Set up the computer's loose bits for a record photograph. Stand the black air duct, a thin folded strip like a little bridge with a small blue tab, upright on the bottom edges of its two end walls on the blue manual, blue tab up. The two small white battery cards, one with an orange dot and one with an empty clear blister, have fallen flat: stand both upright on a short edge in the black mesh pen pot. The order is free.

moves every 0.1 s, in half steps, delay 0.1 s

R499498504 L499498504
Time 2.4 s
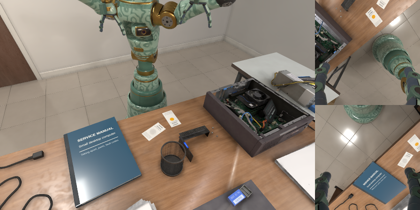C543 R457561416500600500594500465083t500451596i500549597e409528456 L531548400500600500406500535083t500550596i500451597e567534443

R499504504e498520489 L499504504
R498518501e493556476 L498518501e497516495
R498534500e493584468 L498532500e497532495
R498546501e495594468 L496546499e499544494
R499550504e497592470 L496554499502500499500e498548491
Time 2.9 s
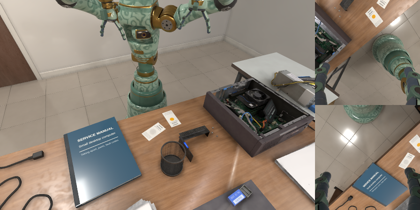C543 R457566416500600500594500465083t500450596i500549597e407538452 L531554399500600500406500535083t500550596i500451597e567538443

R499548504500500500500e500582475 L497556497e496546489
R499542504e503572480 L495550495502500499500e495542488
R499538504e502566482 L495546495502500499500e493540488
R499536504e504566482 L497544495502500499500e493540488
R499528504e506554485 L497536497502500499500e493538488
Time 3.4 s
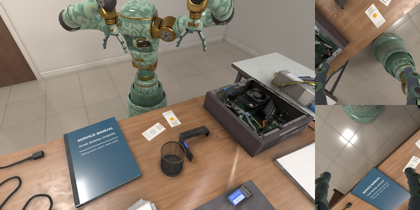C543 R457579416500600500594500465083t500450596i500549597e407560446 L530569397501600503406500535083t500550596i500451597e566551441

R501514504e504528493 L498518500e492524492
hold
hold
hold
hold
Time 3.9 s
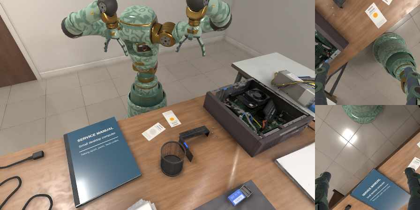C543 R457582417500600500594500465083t500450596i500549597e408566444 L530572397502600504406500535083t500550596i500451597e565557439

L496516489499518498500t500499500i500502500
L496532472497538493500t500489500i500512500e492518473
L497544462498550489500t500488500i500512500e490530465
L497550458498556489500t500489500i500511500e487524468
L496550458496558489500t500493500i500511500e487516476
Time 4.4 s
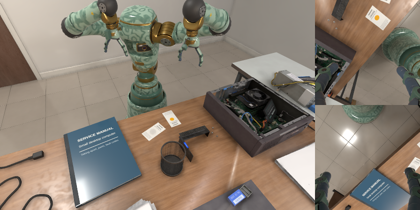C543 R457582416500600501594500465083t500450596i500549597e408566444 L530580390508600501420506560066t500539597i500462597e564560435

L496548458495558488500t500494500i500511500
L496550458496558489500t500495500i500511500
R499498504 L496550456496560489500t500495500i500511500
L496550456496560489500t500493500i500505500
L497550458496558489500t500492500i500505500
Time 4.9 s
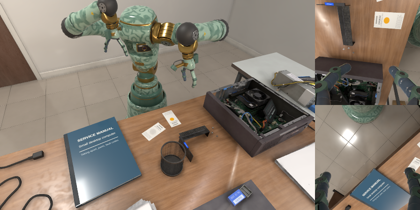C543 R457582416500600501594500465083t500450596i500549597e408567444 L529594377517598491465514593042t500530597i500477597e561564430

L497550458496558489500t500492500i500504500
L498550456496560489500t500495500e485504484
L498550456496560489500t500497499i500502499e485506484
L497548458496558489500t500492498i500511497
L497548458496558489500t500497500i500501500
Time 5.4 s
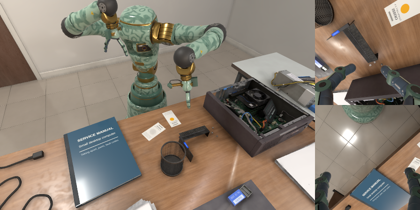C543 R457582417500600501594500465083t500450596i500549597e408566444 L529608364518596478521518596028t500521596i500482597e559567426

L496544456496560489500
L496540456496560489500
L497538458496558489500t500501500
L497534458496558489500
L497530458496558489500i500499500
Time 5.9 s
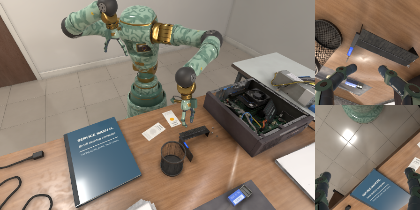C543 R457582416500600501594500465083t500450596i500549597e408566444 L528621351513593467570515570025t500518596i500483597e555572421

L498524465496548491500
L498516475497536493500
L499506487499520496500
hold
L499496504500502500500
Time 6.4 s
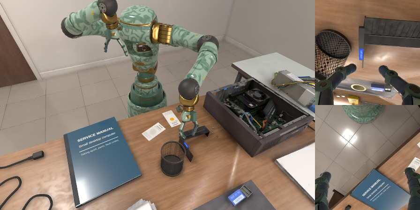C543 R457582416500600501594500465083t500450596i500549597e408566444 L528626344507592462590511542026t500519596i500482597e551575418

hold
hold
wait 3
L497496505
hold
L499496504
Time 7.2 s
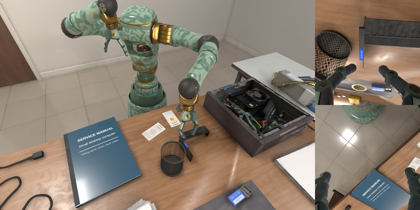C543 R457582416500600501594500465083t500450596i500549597e408566444 L528625344506592462590511542026t500519596i500482597e551575418

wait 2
L492518500
L484538496498502501500
L488548491
L497546487t500495500i500506500
L501540488
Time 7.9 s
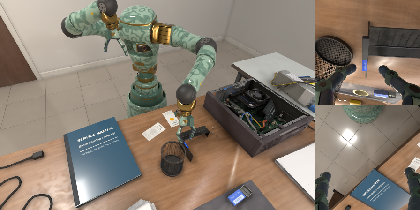C543 R457582416500600501594500465083t500450596i500549597e408566444 L526632342506592461590512541026t500519596i500482597e549578416

L502530490t500495500i500506500
L501514496t500495500i500506500
Lt500495500i500506500
L499498504t500495500i500506500
Lt500495500i500506500
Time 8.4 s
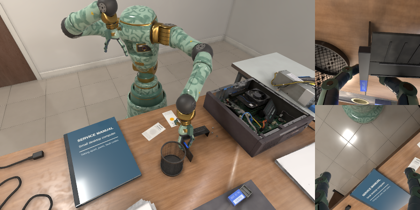C543 R457582416500600501594500465083t500450596i500549597e408566444 L526639340505592461591512541012t500512596i500489597e546582414

Lt500495500i500506500
Lt500495500i500505499
L499490504502500499500t500498499
L499462504505504495500t500493496i500512493
L500428502510506492500t500488492i500520487
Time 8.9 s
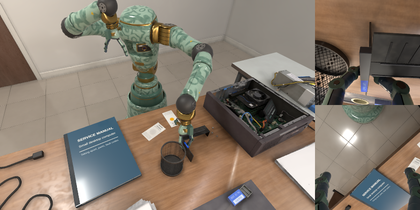C543 R457582416500600501594500465083t500450596i500549597e408566444 L526639340506592462591511541000t500506597i500495598e546582414

L500402502514508491500t500484490i500523483
L495390503515512489500i500522485e464458487
L488390505515516487500i500521486e453450489
L475396511515522487500e449458490
L444428520510536492500i500520487e465472494
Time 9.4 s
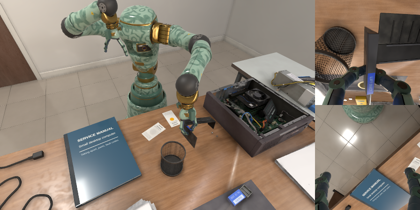C543 R457582416500600501594500465083t500450596i500549597e408566444 L526614340511596473595498532000t500505596i500498596e540571412

L413464529505548495500e476482496
L398486531500554498500e482490498
L394496533500558500500e477494494
L394498532500558500500
L392498532500556500500
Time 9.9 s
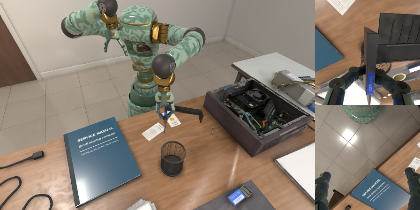C543 R457582416500600501594500465083t500450596i500549597e408566444 L503604346504596474599493488000t500505596i500497596e534566412

L394498532500556500500
L394498532500558500500
L394498532500558500500e439500490
L394500532500556500500
L394498532500556500500
